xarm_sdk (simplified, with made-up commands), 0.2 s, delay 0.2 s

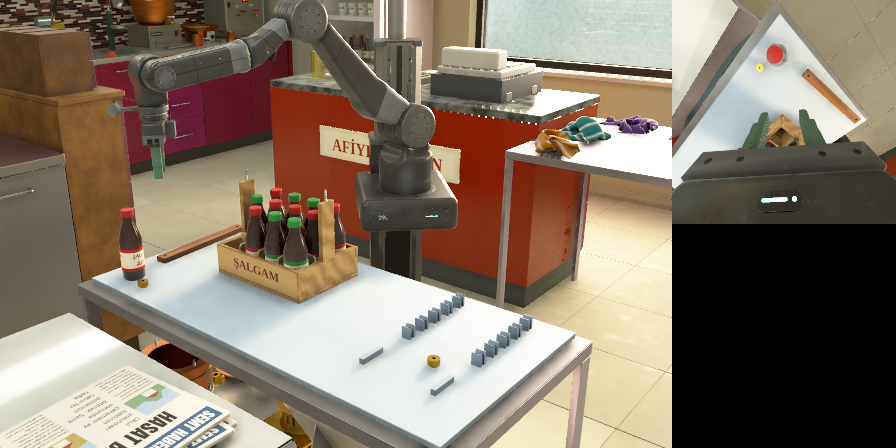R 355 -608 270, 0 1 -100, -100 -9 0, 43. Base. Camera 1999 -257 724, -94 3 -34, 4 100 -2
arm.set_servo_cartesian([355.0, -608.2, 270.1, 179.9, 0.4, -84.6])
arm.set_gripper_position(332)
base.move(0.0, 0.0, 0.0)

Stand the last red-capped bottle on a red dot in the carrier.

arm.set_servo_cartesian([368.7, -682.6, 234.2, 180.2, 0.0, -72.9])
base.move(0.1, 0.1, 0.0)
